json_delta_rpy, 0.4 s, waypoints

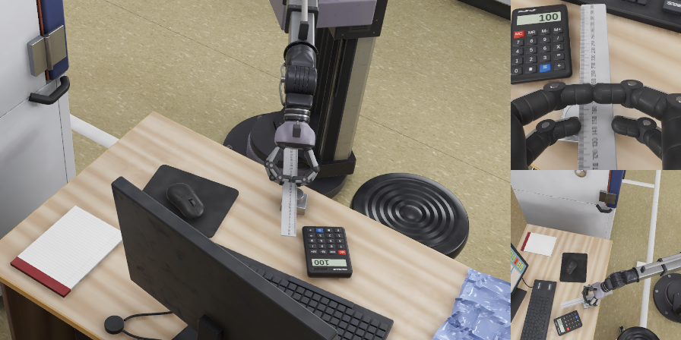R 294 870 75, 20 70 -68, 96 -28 0, 0, tips 18 -7 125, 18 5 125, -18 21 132, -18 -22 131. Camera 778 2150 1437, -21 -69 -70, -97 22 8

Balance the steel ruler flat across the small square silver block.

{"arm": {"position": {"x": -12.9, "y": 7.0, "z": 0.0}, "rotation": {"roll": 0.1, "pitch": 0.3, "yaw": 1.4}, "grip": 0.10, "thumb": {"thumb_x": 0.0, "thumb_y": -9.2, "thumb_z": 4.3}, "index": {"index_x": 0.0, "index_y": 10.1, "index_z": 4.4}, "middle": {"middle_x": 0.0, "middle_y": -6.1, "middle_z": -2.9}, "ring": {"ring_x": 0.0, "ring_y": 6.0, "ring_z": -2.8}}}
